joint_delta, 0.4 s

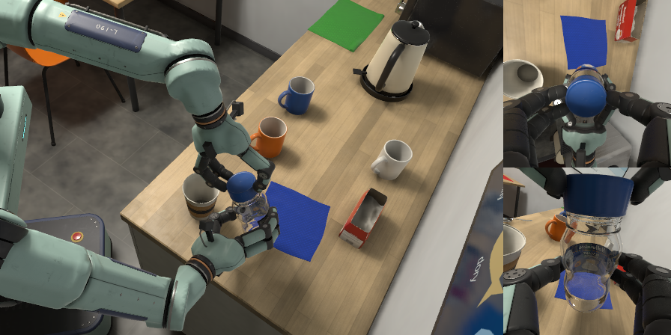R joints 25 40 -2 105 78 65 -111, 725 -258 138, 71 67 -22, 69 -59 42, 65, tips 0 -42 176, 15 47 178, -15 46 178. L joints -60 66 -51 57 16 68 145, 695 -234 233, 34 -24 -91, 74 -53 42, 55, tips 0 39 168, 15 -39 169, -15 -38 168. Torso joints 539. Camera 547 -678 941, 20 55 -81, 97 -20 11

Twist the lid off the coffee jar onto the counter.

R500499500501500500500485t500530491i500475496m500475495 L498495501505498500496486t500476491i500519494m500518494
